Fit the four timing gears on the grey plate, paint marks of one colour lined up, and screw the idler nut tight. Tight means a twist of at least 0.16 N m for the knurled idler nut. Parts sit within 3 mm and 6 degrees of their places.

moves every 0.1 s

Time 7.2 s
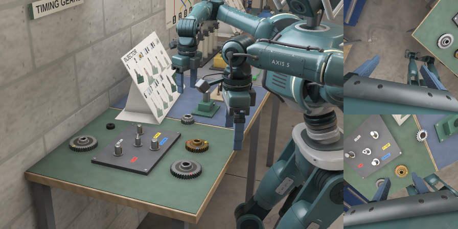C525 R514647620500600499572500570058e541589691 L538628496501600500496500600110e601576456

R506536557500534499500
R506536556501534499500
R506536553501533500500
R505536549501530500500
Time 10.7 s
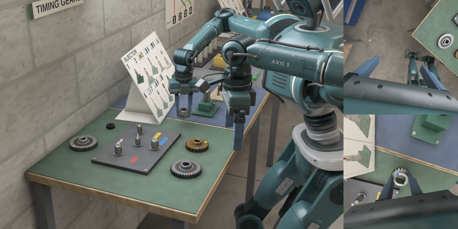C525 R512680650501600500599499514037e554603705 L538628496501600500496500600110e601576456

R473483450500478501500
R474491449500478501500
R473497448500478500500
R473499448500477500500
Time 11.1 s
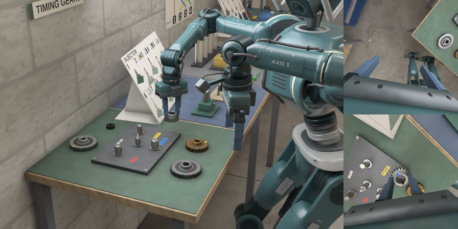C525 R500674628501600500590499544037e537602688 L538628496501600500496500600110e601576456

R473499448499477501500
R475499452499479501500e477500454
R477499457500482501500
R481500467500486501500
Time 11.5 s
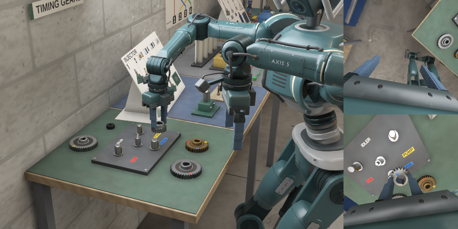C525 R489674606501600500571499571037e526602668 L538628496501600500496500600110e601576456

R487501478500490501500
R493502489500494500500
R498503496
R500503500
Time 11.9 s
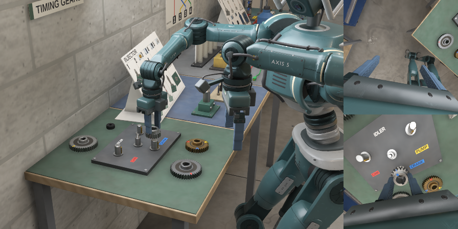C525 R485675598501600500561499579037e523604661 L538628496501600500496500600110e601576456

hold
R500500501
hold
hold
R500500500
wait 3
R501500500
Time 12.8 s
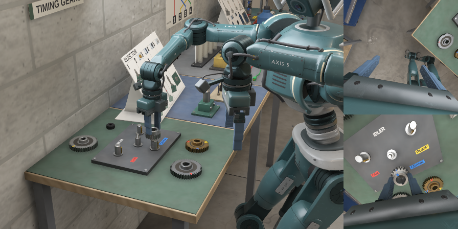C525 R485676598501600500561499579037e523604661 L538628496501600500496500600110e601576456

R503502499499501500500
R504503498
R502504499499500500500
R501505500
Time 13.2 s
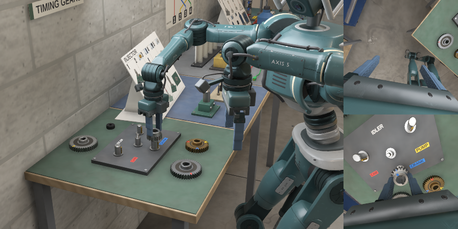C525 R486678597501600499561500579037e524605661 L538628496501600500496500600110e601576456

R500505500
R500505500
R500505500
R500505500
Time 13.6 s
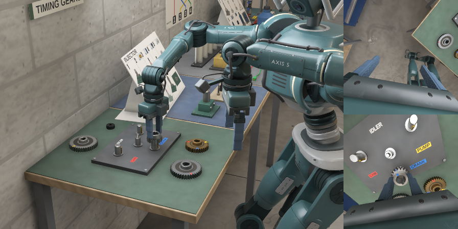C525 R486680597501600499561500579037e524607661 L538628496501600500496500600110e601576456

R500505500
R500505500
R500505500
R500505500
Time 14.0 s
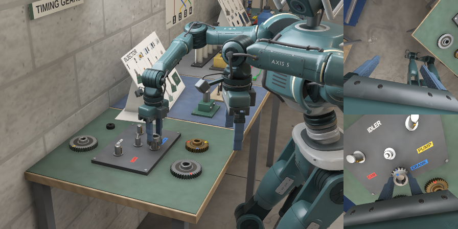C525 R486682597501600499561500579037e523608661 L538628496501600500496500600110e601576456

R500505500
R500505500
R500505500
R500505501
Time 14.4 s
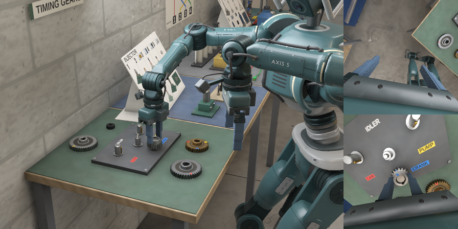C525 R486685597501600499561500579037e523609660 L538628496501600500496500600110e601576456

R500505501
R500505501
R500505501
R500504501
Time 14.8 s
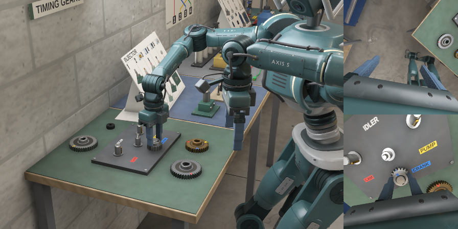C525 R486687597501600499561500579037e523610660 L538628496501600500496500600110e601576456

hold
hold
R500503501500500500520
R500502501
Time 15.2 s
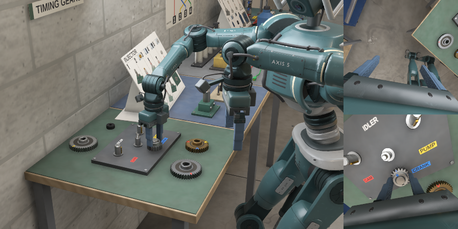C525 R486687597501600499561500579042e523610660 L538628496501600500496500600110e601576456

R500498500
R500493499
R501487500500501500500
R504484501500502500500
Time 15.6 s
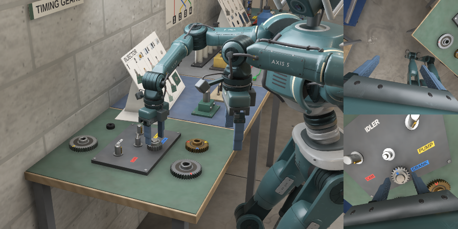C525 R486684597501600499562500578057e523609660 L538628496501600500496500600110e601576456

R514487503500507499500
R525493505500513499500
R538498508500520500500
R549500510500525500500
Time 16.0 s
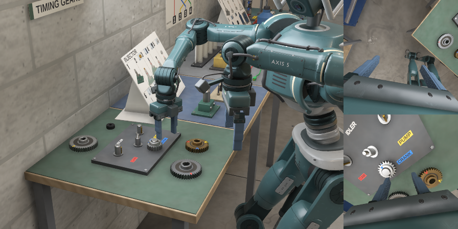C525 R496681599501600499575500566057e525606667 L538628496501600500496500600110e601576456

R554500511500528500500e509494523
R554500512500529499500e509492521
R546501510500525499500e507496515
R535502507501519499500e505502511
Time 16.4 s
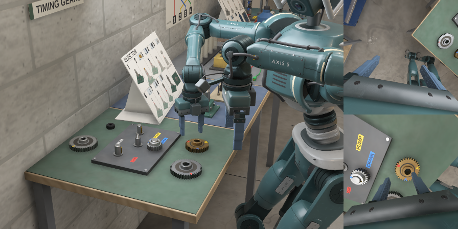C525 R519681604500600499596500529057e529603676 L538628496501600500496500600110e601576456

R522507504501512499500e502506505
R510511502500506499500e500507501
R503512501e499504499
R501511501e499504498
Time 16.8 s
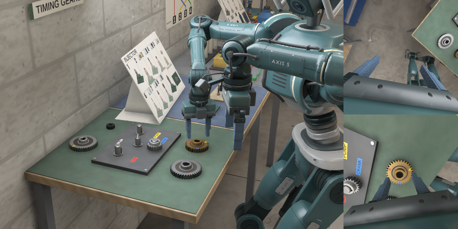C525 R524686605501600499598499521057e530606677 L538628496501600500496500600110e601576456

R500506500e500505499
Re500502500
hold
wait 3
R500499500
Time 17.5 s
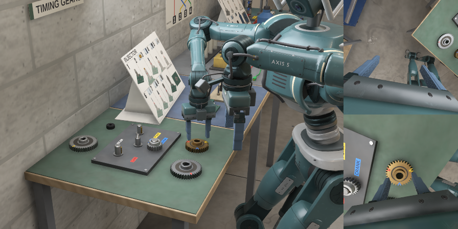C525 R524687605501600499598499521057e530607677 L538628496501600500496500600110e601576456

hold
hold
R499500500
hold
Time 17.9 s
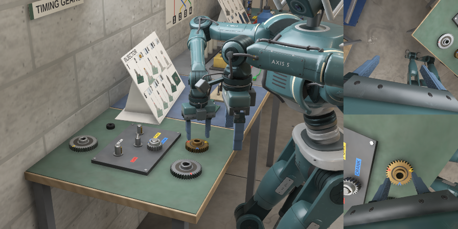C525 R523686605501600499598499521057e530607677 L538628496501600500496500600110e601576456

hold
R499502500
R498505500501500500500
R498509500
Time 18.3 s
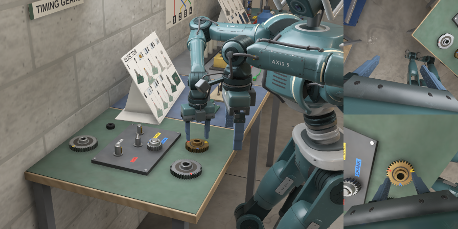C525 R523687605501600499598499521057e529607677 L538628496501600500496500600110e601576456

R499511500
R500510500
R500507500500500500460
R500503500500500500460
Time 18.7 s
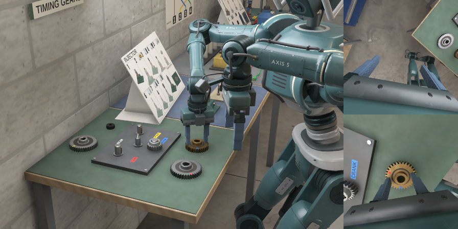C525 R523692605501600500598499521049e529609676 L538628496501600500496500600110e601576456

R500501500500500500460
R500501500500500500460
R500500500500500500464
hold
hold
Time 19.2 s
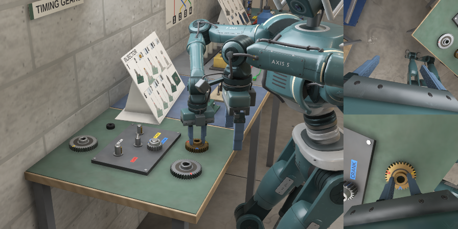C525 R523692605501600500598499521033e529609676 L538628496501600500496500600110e601576456

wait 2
R499497500
R498492500500499501500
R491482499500494501500
R483474499500488500500
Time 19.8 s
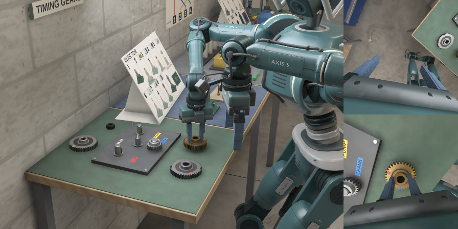C525 R521689605500600500597500525033e529608676 L538628496501600500496500600110e601576456

R468469499499480500500
R457466498499472501500
R447471498500465501500
R443479497500461501500
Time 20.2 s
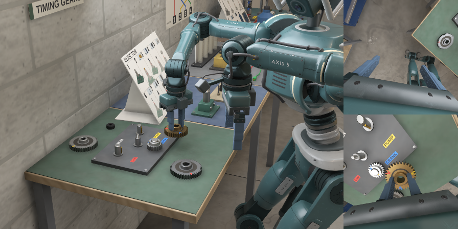C525 R501675605501600500576500565033e528602674 L538628496501600500496500600110e601576456

R440488497500460501500
R442494498500461501500
R448497498500465500500
R456498498500470501500
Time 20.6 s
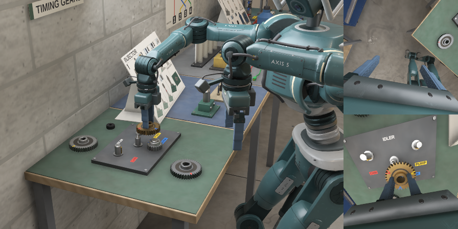C525 R478673604502600499532500595033e524604664 L538628496501600500496500600110e601576456

R468498498499478501500
R481499500500486501500
R491501500500493501500
R497502500
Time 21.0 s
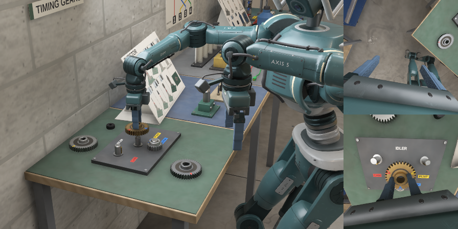C525 R470674604501600499514501599033e523606658 L538628496501600500496500600110e601576456

R500501500
R501500500
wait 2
R500498500
hold
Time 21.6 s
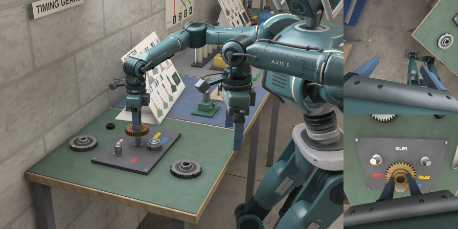C525 R470675604501600499514501599033e523606658 L538628496501600500496500600110e601576456

hold
R501500499501499500500
R502501499502499499500
R501502499
R500503500
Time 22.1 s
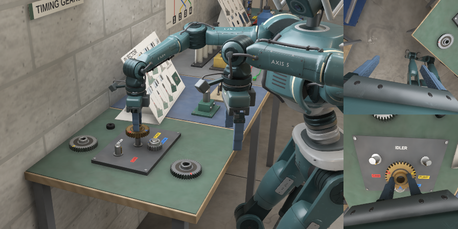C525 R471676603502600500513499599033e522607656 L538628496501600500496500600110e601576456

R500504500
R501504500
R501503500
R500503500
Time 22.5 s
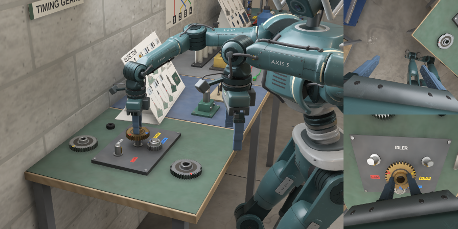C525 R471678603502600500513499599033e522608656 L538628496501600500496500600110e601576456

R500504500
R500504500
R500504500
R500503500
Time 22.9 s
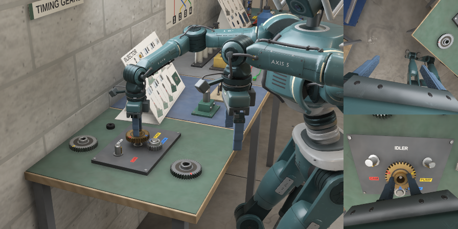C525 R471681603502600500513499599033e522610656 L538628496501600500496500600110e601576456

R501504500
R500503500
R500503500
R500503500
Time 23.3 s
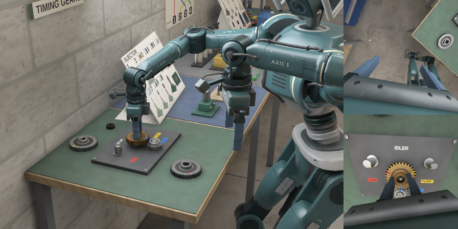C525 R471683603502600500513499599033e522611655 L538628496501600500496500600110e601576456

R501504500
R501504500
R500504500
R500504500
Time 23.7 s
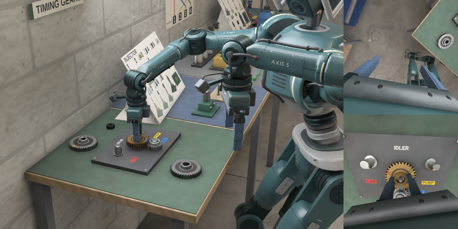C525 R471686603501600500513499599033e522612655 L538628496501600500496500600110e601576456

R500503500
R500502500
hold
hold
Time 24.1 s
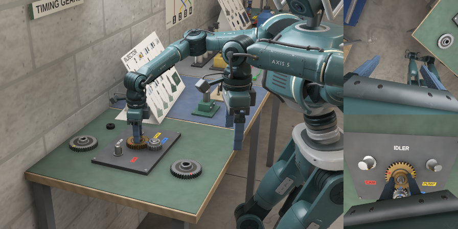C525 R471687603501600501513499599033e522613655 L538628496501600500496500600110e601576456

hold
R500501500500500500524
R500500500
R500497500
R500492500
R500481500e500485503
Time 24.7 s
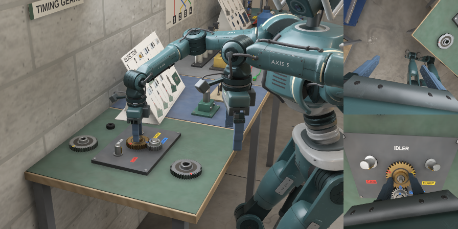C525 R471685603501600500513499599046e522612655 L538628496501600500496500600110e601576456

R501475503500502500500e500483506
R501476513500506500500
R503483525500510500500
R503490536500514500500
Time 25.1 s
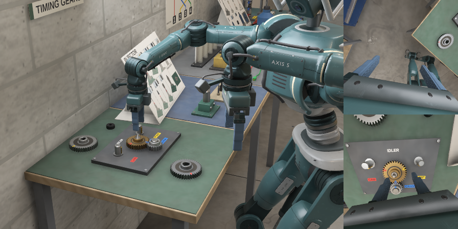C525 R471676609501600500521499598057e524606661 L538628496501600500496500600110e601576456

R504496541500516500500
R503500534500513500500
R502501523500509500500
R501500510
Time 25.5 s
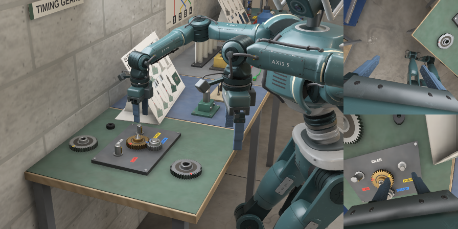C525 R473675623501600500539500592057e528605673 L538628496501600500496500600110e601576456

R500500503
R500500500500500500500
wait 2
B502503506
B507509517
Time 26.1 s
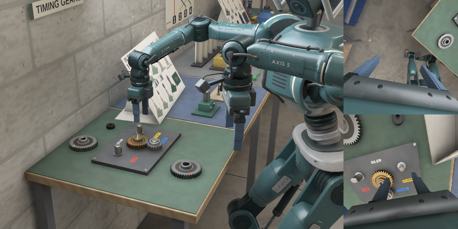C525 R473675624501600500540500592057e527605673 L538628496501600500496500600110e601576455

B513516530
B517523541
B520528551
B523532558
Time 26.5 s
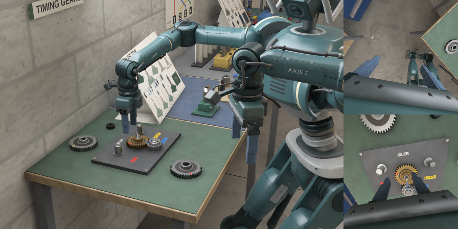C525 R463675597501600500529500596057e511605653 L543628478501600500484500599110e610576446

B525535564
B527536567
B527536567
B525535564
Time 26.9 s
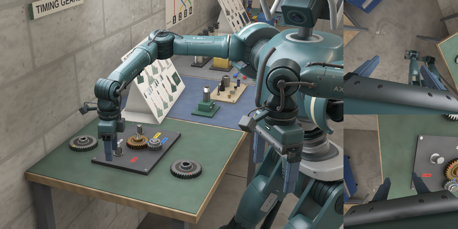C525 R453675551501600500510500600057e490605615 L555628450501600500465500594110e627576431

B523533560
B521530554
B518525545
B514519535
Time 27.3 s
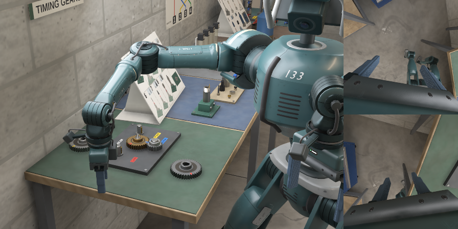C525 R452675515501600501495499600057e479605581 L568628430501600500452500588110e644576422

B510512523
B505505511
hold
hold
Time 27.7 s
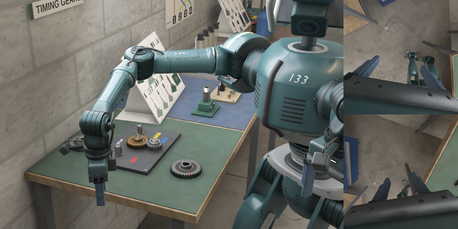C525 R453675501500600501489499599057e476605572 L574628424501600500447500585110e648576420

hold
hold
R498500505500502500500
R496500514500504500500
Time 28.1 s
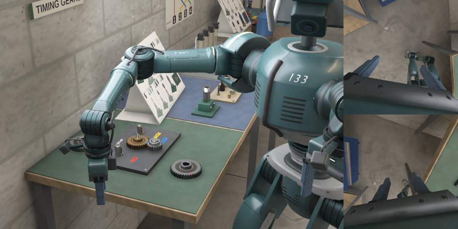C525 R453675502500600500490500600057e476605573 L574628424501600500447500585110e648576420

R493500526500507500500
R490500537500510500500
R487500547500513500500
R485500554500515500500
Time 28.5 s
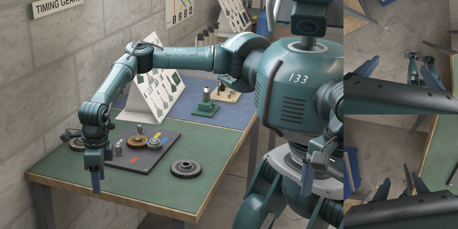C525 R449675517500600500504500600057e476604586 L574628424501600500447500585110e648576420

R484500557500516499500
R484500557500516499500
R485500557500516500500
R485500557500515500500e513497538
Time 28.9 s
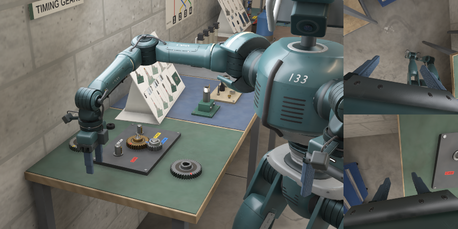C525 R443675539501600500525500597057e480605606 L574628424501600500447500585110e648576420

R484500557500515500500
R484500556501516500500
R483501557501516499500
R483501557500516499500
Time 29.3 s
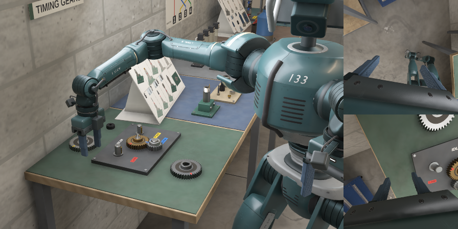C525 R435675567501600500550499587057e487605620 L574628424501600500447500585110e648576420

R484500557500516500500
R484500557501516500500
R484500557501515500500
R484501555500515500500
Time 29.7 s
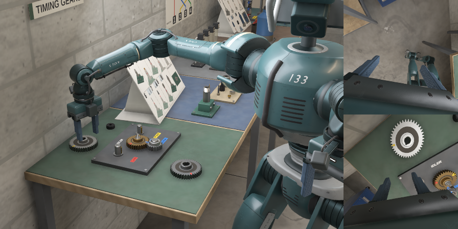C525 R428675592501600500569499573057e492606628 L574628424501600500447500585110e648576420

R486504548500513501500
R489508539500511501500
R492514526501507500500e499501499
R495518515501504500500e495502495
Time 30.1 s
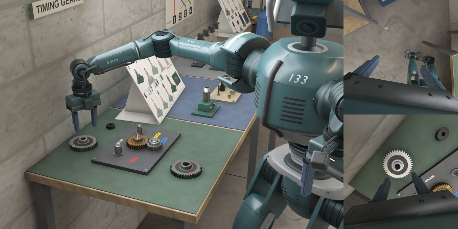C525 R424679609501600499580500561057e494607630 L574628424501600500447500585110e648576420

R498516505e497502496
R500511501
R500505500
hold
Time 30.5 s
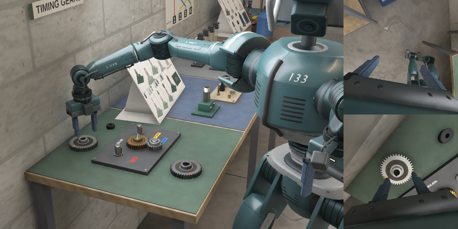C525 R423684610501600500580499560057e493608629 L574628424501600500447500585110e648576420

hold
hold
R495503500
R491507501499501501500
R491513501
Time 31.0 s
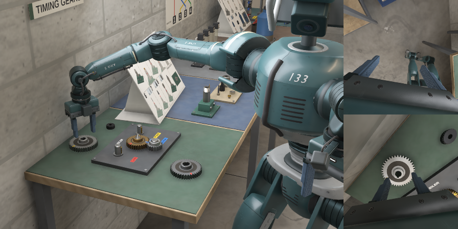C525 R421685610501600499581500559057e492609627 L574628424501600500447500585110e648576420

R495517501
R498515500
R499510499500500501460
R500505500500500500460
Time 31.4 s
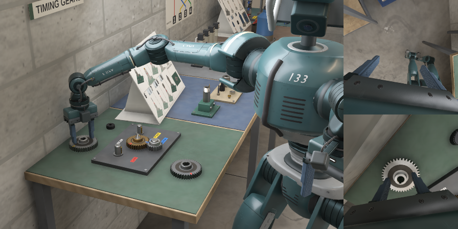C525 R420691610500600499581501559055e490611625 L573628424501600500447500585110e648576420

R500502500500500500460
R500501500500500500460
R500500500500500500463
hold
